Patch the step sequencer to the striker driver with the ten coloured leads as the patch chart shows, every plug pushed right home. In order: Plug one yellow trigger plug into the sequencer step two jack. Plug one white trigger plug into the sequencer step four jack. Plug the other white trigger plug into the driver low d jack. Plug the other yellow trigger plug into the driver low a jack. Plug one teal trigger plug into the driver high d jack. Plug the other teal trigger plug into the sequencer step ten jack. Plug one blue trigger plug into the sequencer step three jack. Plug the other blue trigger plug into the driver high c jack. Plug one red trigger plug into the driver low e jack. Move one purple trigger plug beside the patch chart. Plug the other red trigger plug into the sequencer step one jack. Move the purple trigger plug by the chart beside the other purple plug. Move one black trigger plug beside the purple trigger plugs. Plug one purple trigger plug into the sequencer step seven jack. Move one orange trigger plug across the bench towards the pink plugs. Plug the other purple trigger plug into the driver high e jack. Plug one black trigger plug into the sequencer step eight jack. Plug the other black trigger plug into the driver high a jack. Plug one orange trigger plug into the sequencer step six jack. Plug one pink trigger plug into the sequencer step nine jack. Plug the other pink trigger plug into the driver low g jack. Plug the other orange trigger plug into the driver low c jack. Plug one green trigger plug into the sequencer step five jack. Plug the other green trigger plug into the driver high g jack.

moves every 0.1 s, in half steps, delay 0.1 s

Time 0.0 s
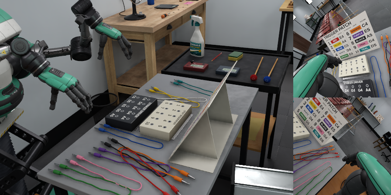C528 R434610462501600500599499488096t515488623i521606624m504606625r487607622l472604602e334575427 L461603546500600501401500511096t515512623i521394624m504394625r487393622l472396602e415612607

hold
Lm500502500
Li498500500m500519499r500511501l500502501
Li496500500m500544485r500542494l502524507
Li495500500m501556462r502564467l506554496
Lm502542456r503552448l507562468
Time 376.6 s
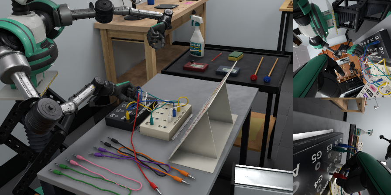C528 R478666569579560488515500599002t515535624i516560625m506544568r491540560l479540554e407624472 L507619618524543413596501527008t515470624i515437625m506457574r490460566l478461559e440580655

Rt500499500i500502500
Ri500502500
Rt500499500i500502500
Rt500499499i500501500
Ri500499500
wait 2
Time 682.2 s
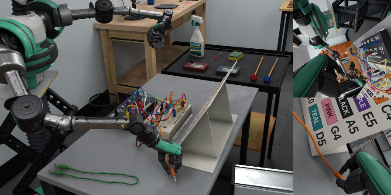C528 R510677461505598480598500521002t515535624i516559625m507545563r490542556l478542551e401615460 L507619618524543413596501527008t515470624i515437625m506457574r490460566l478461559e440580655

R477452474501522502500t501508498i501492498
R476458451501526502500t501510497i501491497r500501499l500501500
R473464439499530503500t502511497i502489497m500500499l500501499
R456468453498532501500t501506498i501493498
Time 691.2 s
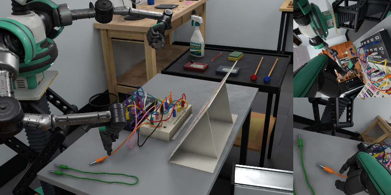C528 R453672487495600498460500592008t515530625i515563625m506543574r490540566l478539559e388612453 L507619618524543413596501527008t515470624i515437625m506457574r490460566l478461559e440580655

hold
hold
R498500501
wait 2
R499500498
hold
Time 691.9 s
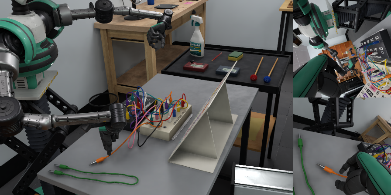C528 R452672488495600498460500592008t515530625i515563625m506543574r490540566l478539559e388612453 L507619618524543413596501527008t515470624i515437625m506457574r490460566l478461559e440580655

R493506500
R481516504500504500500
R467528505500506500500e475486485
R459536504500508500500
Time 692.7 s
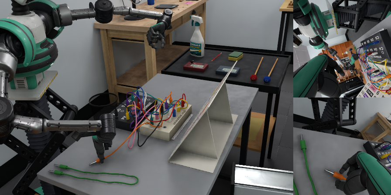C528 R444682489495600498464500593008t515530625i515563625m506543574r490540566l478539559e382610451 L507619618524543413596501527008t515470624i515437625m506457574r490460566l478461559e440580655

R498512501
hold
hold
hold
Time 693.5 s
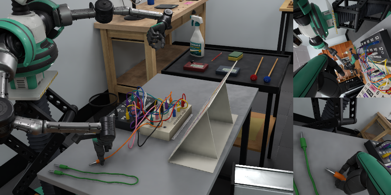C528 R445684488496600498465500594006t515531625i515560626m506543574r490540566l478539559e382611451 L507619618524543413596501527008t515470624i515437625m506457574r490460566l478461559e440580655

R498508501501500502500t500508499i501495500
Rt500505498i500497499
Rt500510497i501493497m500500498r500500499l501500499
Rt501516495i502487495m500500497r500500497l501500497
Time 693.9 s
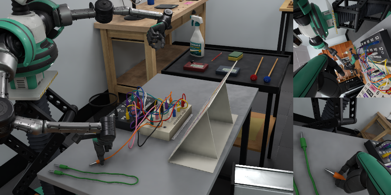C528 R445684488496600498465500594003t515532625i516558626m506543574r490540566l478539559e382611451 L507619618524543413596501527008t515470624i515437625m506457574r490460566l478461559e440580655

Rt501517494i502486494m500500497
Rm500500497r500500497
Ri502487495m500500497r500500497l501500498
Rm500500497l501501498
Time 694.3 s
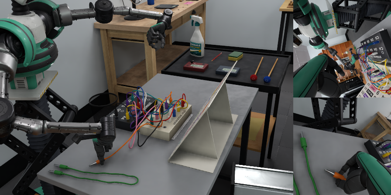C528 R445684488496600498465500594002t515534624i516557625m507544570r490540562l479539556e382611451 L507619618524543413596501527008t515470624i515437625m506457574r490460566l478461559e440580655

R498506504499500503500m500500497r500500497l500501498
R501506504498500511500m500500497r500500497l500500498
R502506503493500522500
R507506503490500531500t502516495m500500497r500501498l500501498
R508506504488498535500
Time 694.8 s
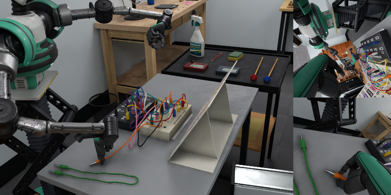C528 R445684488489599496465500594002t515534624i516557625m507544567r491540559l479540553e385613453 L507619618524543413596501527008t515470624i515437625m506457574r490460566l478461559e440580655

R508506504487498538500
R508506504485500539500m500501498r499501499l500501499
R508508504485500539500
R505508504484498537500e563510546
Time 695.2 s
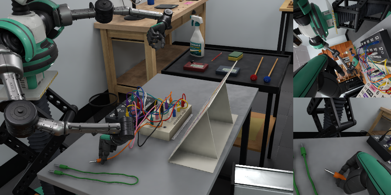C528 R446684489464592487465499594002t515534624i516558625m507544564r490541558l479541552e397619461 L507619618524543413596501527008t515470624i515437625m506457574r490460566l478461559e440580655

R505508504484498537500i502486495m500500499r500501499e567498544
R505510504484500537500e567492549
R504510502487500533500e561492550
R503508501489500527500e552492547
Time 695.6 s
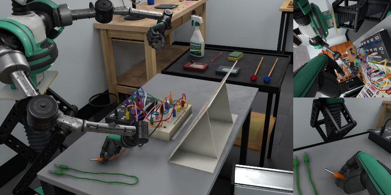C528 R446684490441578478465499594002t517534624i516558625m507545563r490542557l478542551e410619470 L507619618524543413596501527008t515470624i515437625m506457574r490460566l478461559e440580655

R502506499494500516500e532494529
hold
hold
hold
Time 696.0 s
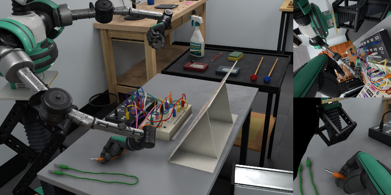C528 R447684490432568475465499594002t517535624i516558625m507545563r490542556l478542551e417618476 L507620618524543413596501527008t515470624i515437625m506457574r490460566l478461559e440580655

hold
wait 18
R500500500
hold
hold
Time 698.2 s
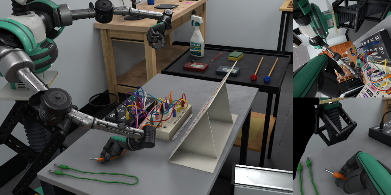C528 R447684490432569475465499594002t517535624i516558625m507545563r490542556l478542551e417618476 L507619618524543413596501527008t515470624i515437625m506457574r490460566l478461559e440580655

hold
hold
R500500500
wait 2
Rr500501499
Rt500513496i502489496m500500501r500501501
Rt499505498i501496498m500498504r500499502l500500503
Rt499498500i500503500m500498507r500498505l501498506
Rt498496500i499505500m500499506r500498508l500498504
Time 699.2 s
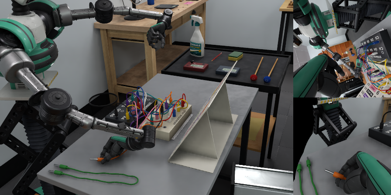C528 R447684490432569475465499594002t516534624i516559625m507544565r490542558l478541553e417618476 L507619618524543413596501527008t515470624i515437625m506457574r490460566l478461559e440580655

Rt498495500i499505500m500500504l500499503
Rt498495500l500500502
Rm499500502r500500502
Rt498497501m499500502l500500502
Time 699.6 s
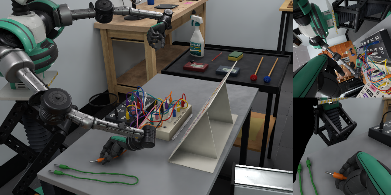C528 R447684490432569475465499594008t516531624i515564625m507543571r490540565l478540557e417618476 L507619618524543413596501527008t515470624i515437625m506457574r490460566l478461559e440580655

R499488498t499500500i500499500m499501503l501499502
R499472498t500505499i501494499m500501501r500500499l501499500
R501442497503500493500t501509498i501491498m500500497r500500497l501500497e485462450
R502414496506500484500t500499500i500501500m500500499r500500499l500500499e476434427
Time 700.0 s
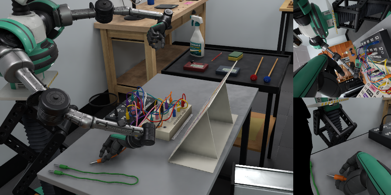C528 R447679490433570475464500593003t516534623i516559624m506544572r490540565l479539558e415615471 L507620618524543413596501527008t515470624i515437625m506457574r490460566l478461559e440580656

R503410493510502472500t499496501i499504501m500500502r500500501l500500502e463430421
R505426494516502463500m500500502l500500502e448444431
R509454492520502455500t500498501m500500502l500500502e442458440
R509480489523500448500m500500501
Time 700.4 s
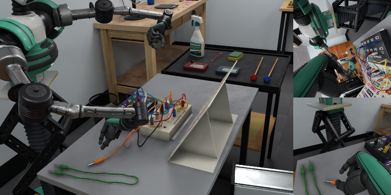C528 R448665489450584481465500594008t515530624i515563625m506544573r490540566l479539559e409605460 L507619618524543413596501527008t515470624i515437625m506457574r490460566l478461559e440580655

R511506488522500446500
R509524489520502448500
R506536491517502457500
R503540493513500469500
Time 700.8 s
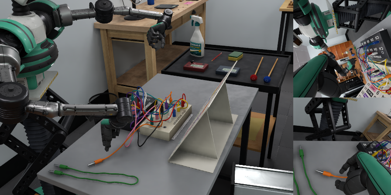C528 R452668487484599493465501594008t515530625i515563625m506544574r490540566l479539560e396599450 L507619618524543413596501527008t515470624i515437625m506457574r490460566l478461559e440580656

R502530496508500483500
hold
hold
hold
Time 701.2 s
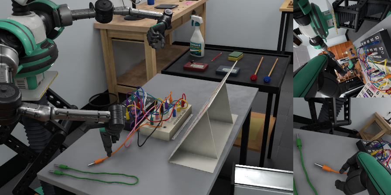C528 R453673486495600498465500594008t515530625i515563625m506544574r490540566l479539560e391598448 L507619618524543413596501527008t515470624i515437625m506457574r490460566l478461559e440580656

R483510504500492500500
R468522507500482500500
R455532509501474502500
R454534510501474502500
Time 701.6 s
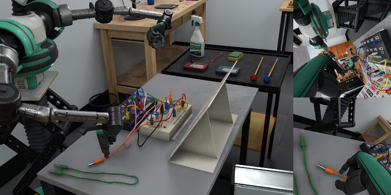C528 R449676487495600497458500591008t515530625i515563625m506544574r490540566l479539560e390598448 L507619618524543413596501527008t515470624i515437625m506457574r490460566l478461559e440580656

R467536508500482500500
R485534503500492500500
R496526501
R498518501500498500500
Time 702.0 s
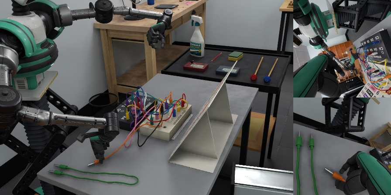C528 R443683489495600497448500585008t515530625i515563625m506544574r490540566l479539560e390600449 L507619618524543413596501527008t515470624i515437625m506457574r490460566l478461559e440580656

R500508500
hold
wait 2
Rt499504500i500497500
Rt499506500i500495500
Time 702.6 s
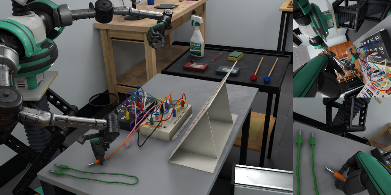C528 R443684489495600497447500585008t516530625i515563625m506544574r490540566l479539560e390601449 L507619618524543413596501527008t515470624i515437625m506457574r490460566l478461559e440580656

Ri501495500
Rt500507499i501494500
Rt500508499
Rt500508498i501495498l500500499
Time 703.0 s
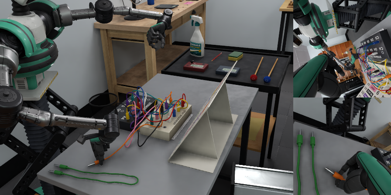C528 R443684488496600497447500585004t515533625i516559626m506544574r490540566l479539560e390601449 L507619618524543413596501527008t515470624i515437625m506457574r490460566l478461559e440580656

Rt500512496i501490496m500500497r500500498l500500497
Rt501517494i502486494r500500497l501500497
Rm500500497
Ri502486495m500500497r500500497l501501497
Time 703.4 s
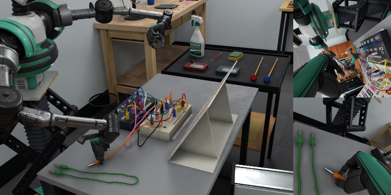C528 R443684488496600497447500585002t515534625i516557625m506544572r490540564l479539557e390601449 L507619618524543413596501527008t515470624i515437625m506457574r490460566l478461559e440580656

Rm500500497r500500497
Rm500500497
R498504501501500502500m500500497r500500497l500500498
R501504502495500511500
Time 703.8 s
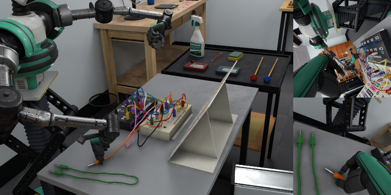C528 R443684488496600497447500585002t515534625i516557625m506544568r490540561l479540554e390601449 L507619618524543413596501527008t515470624i515437625m506457574r490460566l478461559e440580656

R503504505489500520500m500500497r500501497l500500498
R506504505485500527500
R507506507481500532500m500500497l500501498
R507506507478500535500r499501499
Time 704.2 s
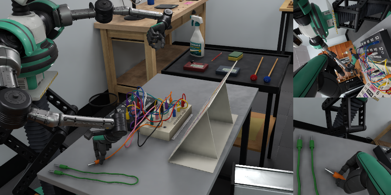C528 R444684489481598489447500585002t515534625i516558625m506544565r491541558l479540552e395604452 L507619618524543413596501527008t515470624i515437625m506457574r490460566l478461559e440580656

R507506507478500535500
R506506505478500535500m500501498r499501499l500501499
R508508504478500535500
R508508504478500535500
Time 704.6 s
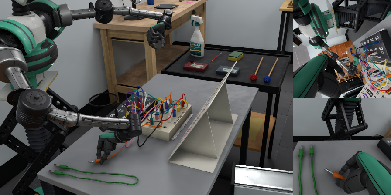C528 R444684489459587475448500585002t516534625i516558625m506545563r490542556l478541551e406610460 L507619618524543413596501527008t515470624i515437625m506457574r490460566l478461559e440580656

R506508505479500534500r500502499
R505508504482500530500
R505508504483498524500e540508555
R504506502490498514500
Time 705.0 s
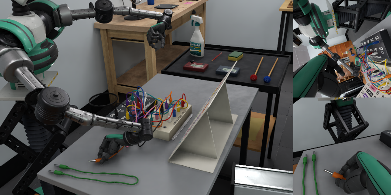C528 R445684490440572464448499585002t517534625i516558625m507545562r490543556l478542550e416615472 L507619618524543413596501527008t515470624i515437625m506457574r490460566l478461559e440580656

R503504501496500505500
hold
R500502500
hold
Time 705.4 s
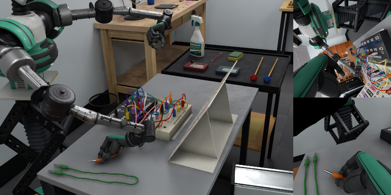C528 R445684490437568462448499585002t517534625i516558625m507545562r490543556l478542550e420615477 L507619618524543413596501527008t515470624i515437625m506457574r490460566l478461559e440580655

hold
R500498500
R500490500e502488492
R502474499e502476482
R503458501501502497500e500466471
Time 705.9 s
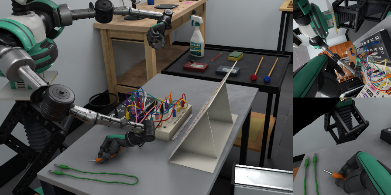C528 R445683490438568462447500585002t516534625i516558625m507545562r490543556l478542550e420613475 L507619618524543413596501527008t515470624i515437625m506457574r490460566l478461559e440580655

R503444505504506492500e488458457
R505436511509512484500e477456448
R509432516513518479500
R511432517515522475500
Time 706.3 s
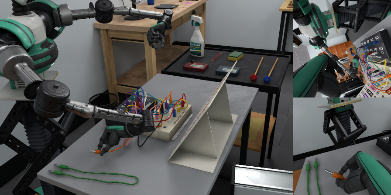C528 R446674491441573466451500587002t515534625i516558626m507545562r490543556l478542550e417606467 L507619618524543413596501527008t515470624i515437625m506457574r490460566l478461559e440580655

R511432517515522473500
R512434518512522472500
R511434519511522470500
R511436519511522470500
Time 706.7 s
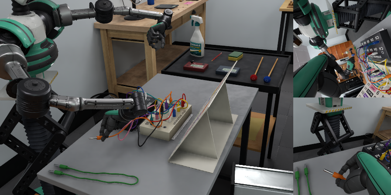C528 R449660495452586482464500593002t515534625i516558626m507545562r490543556l478542550e408599457 L507619618524543413596501527008t515470624i515437625m506457574r490460566l478461559e440580655

R512436521510522472500
R518436526509522470500
R528438541507520471500
R538442556505520472500
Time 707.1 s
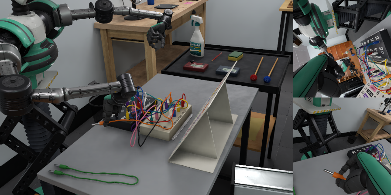C528 R453647500470595493479500598002t515535625i516558626m507545562r490543556l478542550e399593450 L507619618524543413596501527008t515470624i515437625m506457574r490460566l478461559e440580655

R546446568505518472500
R550446573505518472500
R551446574502518472500
R551446574501520473500
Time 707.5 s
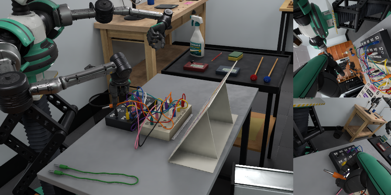C528 R464634516492600500494500600002t515535625i516558626m507545562r490543556l478542550e401590451 L507619618524543413596501527008t515470624i515437625m506457574r490460566l478461559e440580655

R552446576500518471500
R550450577500518471500e538488520
R546466582499520470500
R545484588497520468500
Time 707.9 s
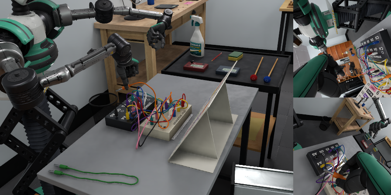C528 R474624529509600499506501600002t515535625i516558626m507545562r490543556l478542550e407589454 L507619618524543413596501527008t515470624i515437625m506457574r490460566l478461559e440580655

R543500594496520469500
R542508597496520469500
R542512600493520468500
R542512600493520468500
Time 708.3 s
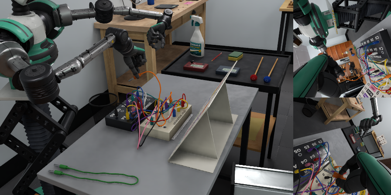C528 R484623548529595493520501598002t515535625i516558626m507545562r490543556l478542550e417590461 L507619618524543413596501527008t515470624i515437625m506457574r490460566l478461559e440580656

R542514600490520468500
R539520599491520470500
R531532598491518472500e551516589
R521546595491514477500e542522593
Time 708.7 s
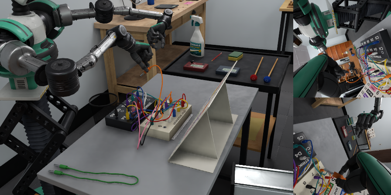C528 R494625568547587483534501594002t515535625i516558626m507545562r490543556l478542550e430592477 L507619618524543413596501527008t515470624i515437625m506457574r490460566l478461559e440580656

R513556590491512480500e532528592
R505562581492512481500
R486562558491514480500
R468560531488514479500
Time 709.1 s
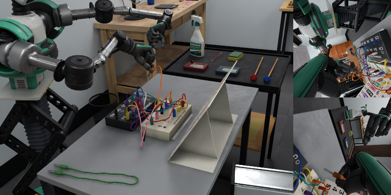C528 R498635586556579473543500590002t516534625i516558626m507545562r490543556l478542550e437597496 L507619618524543413596501527008t515470624i515437625m506457574r490460566l478461559e440580655

R468562510487514477500
R476566497488514479500
R488558493491512484500
R494542495493508490500e496516515
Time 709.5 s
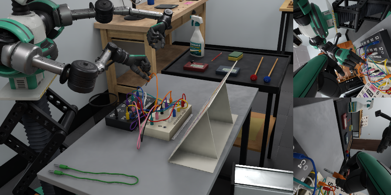C528 R492647590563567461552500585002t516534625i516558626m507545562r490543556l478542550e437605504 L507619618524543413596501527008t515470624i515437625m506457574r490460566l478461559e440580655

R499520498
R499506498
hold
R499500498
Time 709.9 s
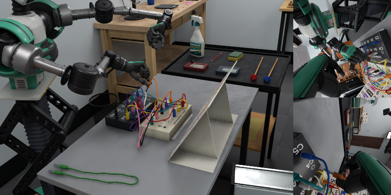C528 R492653589564563457555500583002t516534625i516558626m507545562r490543556l478542550e436608506 L507619618524543413596501527008t515470624i515437625m506457574r490460566l478461559e440580655

hold
hold
hold
R498502501496500491500
R498504501492500481500
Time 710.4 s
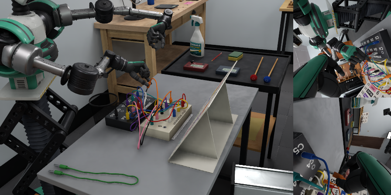C528 R492653589564563457555501583002t516534625i516558626m507545562r490543556l478542550e436608506 L507619618524543413596501527008t515470624i515437625m506457574r490460566l478461559e440580655

R497508499490500475500
R498510501491500472500
R497520502491500477500
R498526501495500486500
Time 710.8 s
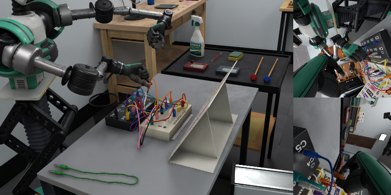C528 R492654589573550453555497583002t516534625i516558626m507545562r490543556l478542550e436610508 L507619618524543413596501527008t515470624i515437625m506457574r490460566l478461559e440580655

R497528499497500495500
R500526500499500498500
R500516500
hold
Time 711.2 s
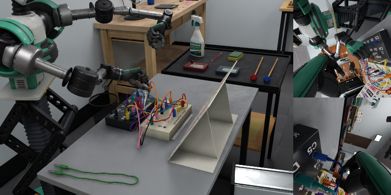C528 R492659589576544452555496583002t515534625i516558626m507545562r490543556l478542550e434613511 L507619618524543413596501527008t515470624i515437625m506457574r490460566l478461559e440580655

hold
R496506501
R494510502
R496512501e501500504
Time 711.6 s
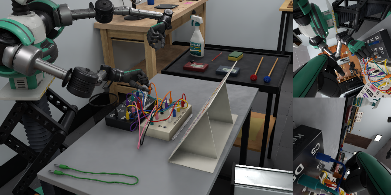C528 R491661589576544452555496583002t515534625i516558626m507545562r490543556l478542550e434614511 L507619618524543413596501527008t515470624i515437625m506457574r490460566l478461559e440580655

R498510501
R498510501
R498510501
hold
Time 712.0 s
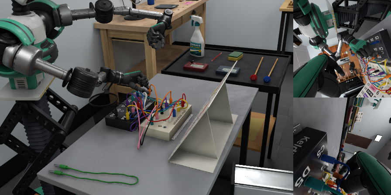C528 R491663589576544452555496583002t515535625i516558626m507545562r490543556l478542550e434614512 L507619618524543413596501527008t515470624i515437625m506457574r490460566l478461559e440580655

hold
hold
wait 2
R497502502
R495504503
